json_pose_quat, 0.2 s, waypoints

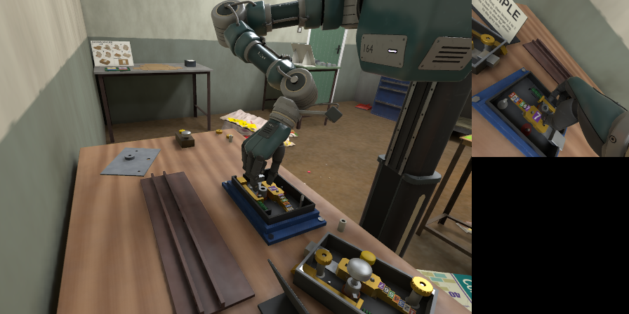R 350 65 55, 0 -1 -100, 87 50 0, 16, tips 15 25 124, 15 69 126, 6 43 74, -10 40 66, -21 39 60. Base. Camera 508 532 361, -17 -88 -45, -98 17 4
{"arm": {"position": [0.350, 0.065, 0.055], "rotation": [0.002, 0.500, 0.866, -0.003], "gripper": 0.016, "thumb": [0.015, 0.025, 0.124], "index": [0.015, 0.069, 0.126], "middle": [0.006, 0.043, 0.074], "ring": [-0.010, 0.040, 0.066], "little": [-0.021, 0.039, 0.060]}, "base": [0.000, 0.000, 0.000]}

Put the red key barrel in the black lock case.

{"arm": {"position": [0.350, 0.065, 0.060], "middle": [0.006, 0.044, 0.074], "ring": [-0.010, 0.040, 0.065]}}
